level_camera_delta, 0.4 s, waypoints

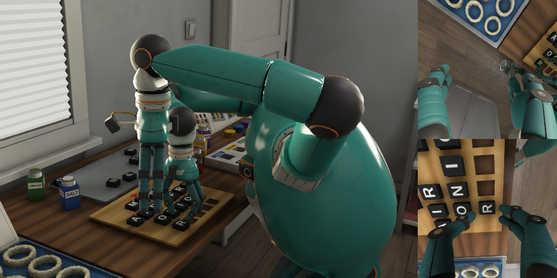R -59 539 1015, 0 100 -1, 87 -1 -49, 40, tips 0 -29 145, 12 28 147, -12 28 147. L -91 348 749, 0 100 0, -2 0 100, 126, tips 0 75 145, 12 -74 147, -12 -74 147. Base. Camera 606, 1 32 95, 100 -2 0

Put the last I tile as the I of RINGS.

R500501500500500500501t500500500i500499500m500500500 L500500500 B508509565
